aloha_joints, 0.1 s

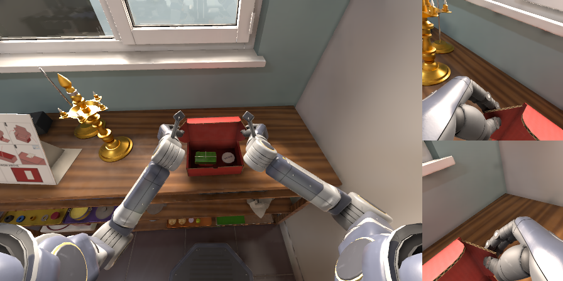R joints 47 48 -89 113 -6 -84 131, 550 -138 166, 65 40 -64, 53 -85 1, 0, tips 16 40 123, 25 52 125, 7 51 125, -10 43 56, -22 42 51. L joints 31 23 -62 113 -21 -82 108, 547 125 169, 66 -39 -64, -51 -86 0, 0, tips 14 -39 123, 24 -50 125, 7 -52 125, -10 -43 56, -22 -42 51. Torso joints 595. Base. Head 0 50. Camera 111 0 632, 64 0 -77, 0 -100 0
[0.543, 0.409, -1.074, 1.971, -0.374, -1.433, 1.887, 0.00, 0.014, -0.039, 0.123, 0.024, -0.050, 0.125, 0.007, -0.052, 0.125, -0.010, -0.043, 0.056, -0.022, -0.042, 0.051, 0.818, 0.835, -1.561, 1.978, -0.098, -1.469, 2.282, 0.00, 0.016, 0.040, 0.123, 0.025, 0.052, 0.125, 0.007, 0.051, 0.125, -0.010, 0.043, 0.056, -0.022, 0.042, 0.051, 0.595, 0.000, 0.000, 0.000, 0.001, 0.872]

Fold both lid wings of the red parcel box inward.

[0.541, 0.411, -1.076, 1.969, -0.365, -1.429, 1.882, 0.00, 0.020, -0.073, 0.104, 0.017, -0.030, 0.115, 0.004, -0.031, 0.112, -0.010, -0.043, 0.056, -0.022, -0.042, 0.051, 0.814, 0.837, -1.560, 1.977, -0.089, -1.466, 2.277, 0.00, 0.022, 0.075, 0.103, 0.019, 0.034, 0.116, 0.004, 0.029, 0.111, -0.010, 0.043, 0.056, -0.022, 0.042, 0.051, 0.595, 0.000, 0.000, 0.000, 0.000, 0.872]
